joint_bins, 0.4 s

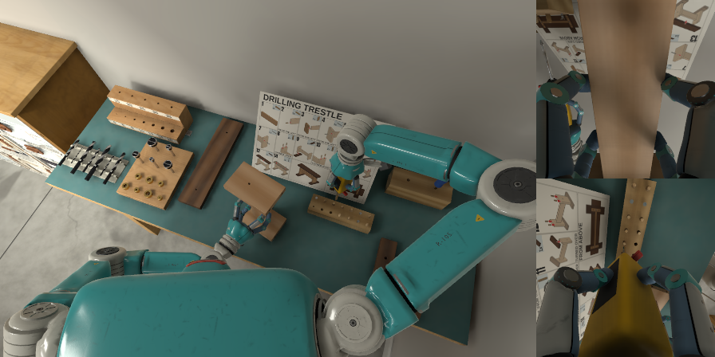R joints 100 82 -104 118 -78 70 110, 395 -335 240, 0 0 -100, -50 87 0, 34, tips 0 -25 122, 24 0 122, 0 23 122, -24 0 122. L joints 33 16 -85 104 -58 -56 47, 369 -93 139, 79 -62 0, 44 56 -71, 79, tips 0 47 123, 45 0 122, 0 -45 122, -48 0 122. Torso joints 569. Base. Camera 28 -166 1025, 44 4 -90, -4 -100 -7

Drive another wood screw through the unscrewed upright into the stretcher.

123 91 136 111 127 125 110 40 128 128 128 128 128 128 128 128 128 128 128 128 128 128 128 128 128 128 128 130 128 128 128 128 128 128 128 128 128 128 128 128 128 128 128 128
